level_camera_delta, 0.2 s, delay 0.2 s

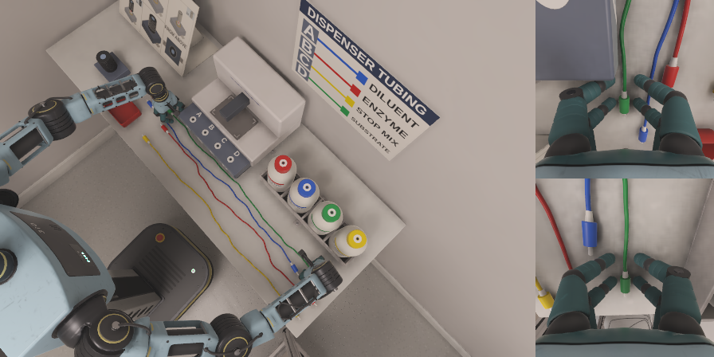R 164 1182 -15, -3 100 4, 75 -1 66, 23, tips 19 -20 131, 19 20 131, -19 20 131, -19 -19 130. L -356 1182 568, 4 100 -4, -74 0 -67, 23, tips 19 20 131, 19 -20 131, -19 -20 131, -19 20 131. Base. Camera 1197, 1 97 26, 100 -1 0

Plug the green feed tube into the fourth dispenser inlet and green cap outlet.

R500503500500500500489t500507500i500494500m500494501r500505500 L500504500499500500487t500492500i500507500m500506501r500495501 B500500500
